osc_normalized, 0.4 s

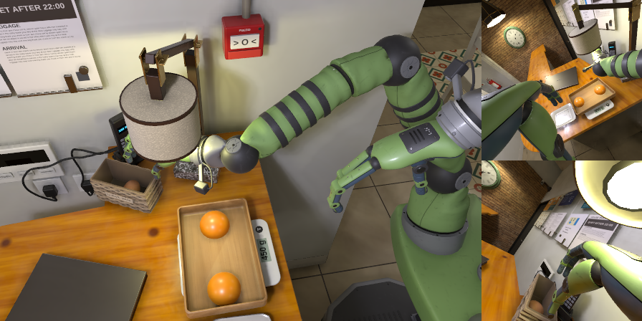R 830 -290 146, 54 -31 -78, 69 -36 62, 59, tips 15 4 145, 23 78 144, 6 78 144. L 442 6 353, 0 0 -100, -100 0 0, 118, tips 15 27 141, 23 -110 144, 6 -110 144. Camera 716 314 844, -12 -64 -76, -99 17 1

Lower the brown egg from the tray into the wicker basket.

done
